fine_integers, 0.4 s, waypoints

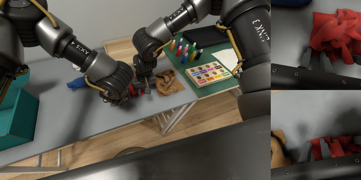R 437 -133 14, 0 0 -100, -14 99 0, 25. L 433 -6 17, 45 -4 -89, -8 -100 0, 26. Base. Head -14 55. Camera 119 -17 514, 56 -14 -82, -24 -97 0
43709,-13274,1363,-2233,31292,1,2483,43259,-594,1661,30345,-1154,7247,2600,0,0,0,-2435,9610

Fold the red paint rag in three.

43695,-13373,1150,-2302,31304,-123,1965,43345,-623,1449,30327,-1207,7259,2013,-10,0,-1,-2433,9609
